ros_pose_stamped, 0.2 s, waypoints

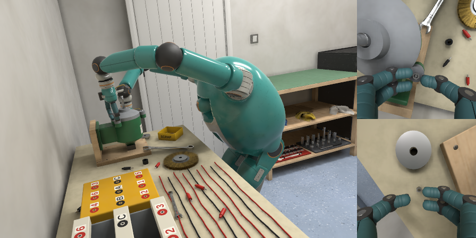R 516 -153 829, -1 0 -100, 39 92 -1, 18, tips 0 -18 130, 12 17 130, -12 17 130. L 580 80 985, -6 -10 -99, -18 98 -9, 12, tips 0 15 130, 12 -14 131, -12 -14 131. Base. Camera 577 1176 1282, -23 -93 -29, -96 27 -12
right_pose: {position: {x: 0.5164, y: -0.1526, z: 0.8286}, orientation: {x: -0.198, y: -0.980, z: 0.003, w: 0.004}}
right_gripper: {position: 0.0181}
right_thumb: {thumb_x: 0.0000, thumb_y: -0.0181, thumb_z: 0.1298}
right_index: {index_x: 0.0115, index_y: 0.0172, index_z: 0.1303}
right_middle: {middle_x: -0.0115, middle_y: 0.0169, middle_z: 0.1303}
left_pose: {position: {x: 0.5805, y: 0.0796, z: 0.9846}, orientation: {x: 0.089, y: -0.994, z: 0.046, w: 0.033}}
left_gripper: {position: 0.0116}
left_thumb: {thumb_x: 0.0000, thumb_y: 0.0149, thumb_z: 0.1298}
left_index: {index_x: 0.0115, index_y: -0.0139, index_z: 0.1308}
left_middle: {middle_x: -0.0115, middle_y: -0.0138, middle_z: 0.1308}
base: {forward: 0.0000, left: 0.0000, turn_left: 0.000}

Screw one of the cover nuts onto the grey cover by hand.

right_pose: {position: {x: 0.5164, y: -0.1526, z: 0.8284}, orientation: {x: -0.198, y: -0.980, z: 0.003, w: 0.004}}
right_gripper: {position: 0.0183}
right_thumb: {thumb_x: 0.0000, thumb_y: -0.0183, thumb_z: 0.1300}
right_index: {index_x: 0.0115, index_y: 0.0173, index_z: 0.1303}
right_middle: {middle_x: -0.0115, middle_y: 0.0170, middle_z: 0.1302}
left_pose: {position: {x: 0.5805, y: 0.0806, z: 0.9836}, orientation: {x: 0.141, y: -0.988, z: 0.042, w: 0.035}}
left_gripper: {position: 0.0023}
left_thumb: {thumb_x: 0.0000, thumb_y: 0.0099, thumb_z: 0.1298}
left_index: {index_x: 0.0115, index_y: -0.0092, index_z: 0.1307}
left_middle: {middle_x: -0.0115, middle_y: -0.0092, middle_z: 0.1307}
